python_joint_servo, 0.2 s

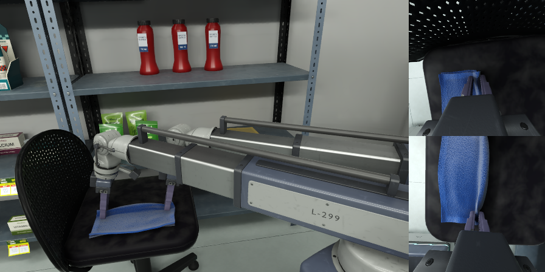R joints -58 184 186 7 -78 -31, 457 540 493, 1 23 -97, 100 -3 0, 8. L joints 51 122 128 -7 -79 38, 461 733 493, 2 23 -97, 100 -3 2, 16. Torso joints 236. Camera -247 513 1028, 91 -13 -40, -15 -99 -3
right.servo_j([-1.017, 0.184, 0.186, 0.115, -1.369, -0.534])
right.gripper.move(0.008)
left.servo_j([0.898, 0.122, 0.128, -0.126, -1.377, 0.657])
left.gripper.move(0.016)
torso.move(0.236)

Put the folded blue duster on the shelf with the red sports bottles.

right.servo_j([-1.017, 0.184, 0.186, 0.118, -1.371, -0.535])
right.gripper.move(0.000)
left.servo_j([0.900, 0.123, 0.128, -0.124, -1.379, 0.655])
left.gripper.move(0.010)
